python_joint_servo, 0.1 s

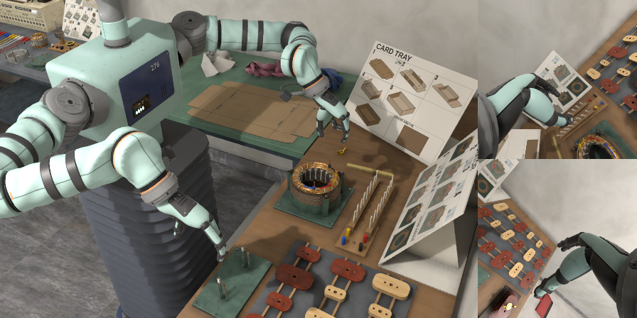R joints 51 88 -35 120 98 -86 74, 457 -325 1166, 0 0 -100, 100 0 0, 81, tips 13 -10 103, 18 89 104, 3 90 105. L joints 69 51 -52 108 85 -106 98, 523 140 1123, 0 0 -100, -100 0 0, 28, tips 13 -11 105, 13 -66 106, 5 -36 63. Torso joints 344. Base. Camera 835 -728 1765, -45 65 -61, 85 52 -7
right.servo_j([0.897, 1.542, -0.605, 2.096, 1.707, -1.499, 1.284])
right.gripper.move(0.081)
right.move_thumb(0.013, -0.010, 0.103)
right.move_index(0.018, 0.089, 0.104)
right.move_middle(0.003, 0.090, 0.105)
left.servo_j([1.212, 0.892, -0.903, 1.887, 1.482, -1.853, 1.718])
left.gripper.move(0.028)
left.move_thumb(0.013, -0.011, 0.105)
left.move_index(0.013, -0.066, 0.106)
left.move_middle(0.005, -0.036, 0.063)
torso.move(0.344)
base.move(0.000, 0.000, 0.000)

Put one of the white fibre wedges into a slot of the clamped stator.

right.servo_j([0.898, 1.541, -0.605, 2.096, 1.707, -1.500, 1.284])
left.servo_j([1.099, 0.986, -0.889, 1.996, 1.427, -1.792, 1.702])
left.gripper.move(0.014)
left.move_thumb(0.013, -0.021, 0.105)
left.move_index(0.013, -0.054, 0.106)
left.move_middle(0.006, -0.036, 0.063)
